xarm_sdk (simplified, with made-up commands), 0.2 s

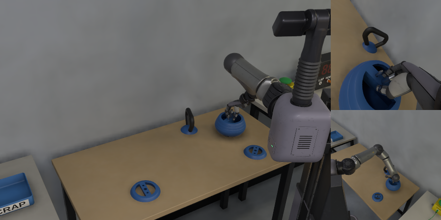R 153 -589 867, 9 9 -99, 75 -66 1, 19, tips 12 24 104, 17 55 105, 3 55 105, -10 55 102. Base. Camera 503 1086 1899, 0 -86 -51, -100 0 1
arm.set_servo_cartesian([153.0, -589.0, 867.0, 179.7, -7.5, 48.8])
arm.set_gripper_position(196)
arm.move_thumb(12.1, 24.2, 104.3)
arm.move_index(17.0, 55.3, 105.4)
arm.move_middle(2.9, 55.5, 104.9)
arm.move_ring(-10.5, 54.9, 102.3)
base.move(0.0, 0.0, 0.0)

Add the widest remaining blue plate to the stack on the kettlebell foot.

arm.set_servo_cartesian([152.6, -588.0, 866.3, 179.7, -7.4, 48.8])
arm.set_gripper_position(212)
arm.move_thumb(12.1, 23.2, 104.3)
arm.move_index(17.0, 57.3, 105.4)
arm.move_middle(2.9, 57.5, 104.9)
arm.move_ring(-10.5, 56.9, 102.3)
base.move(0.0, 0.1, 0.0)
